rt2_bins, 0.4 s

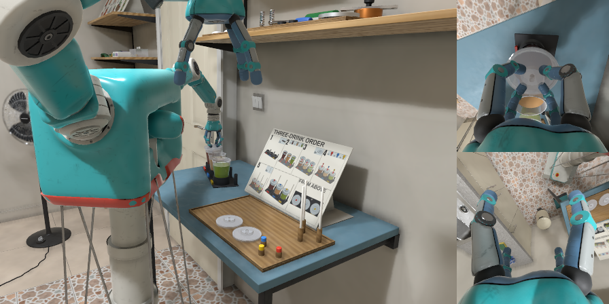R 301 -348 527, 0 0 -100, 54 84 0, 126, tips 0 -73 123, 72 0 123, 0 72 123, -72 0 123. L 128 824 135, 0 1 -100, 41 91 1, 32, tips 0 22 121, 23 0 122, 0 -24 121, -22 0 121. Base. Camera 374 -874 549, -10 96 -25, 99 10 0

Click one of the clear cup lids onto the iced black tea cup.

0 128 128 128 128 128 128 0 128 128 128 128 128 128 128 128 128 128 128 128 128 128 123 128 128 128 219 128 128 128 128 128 128 128 128 128 128 128 128 128 128 128
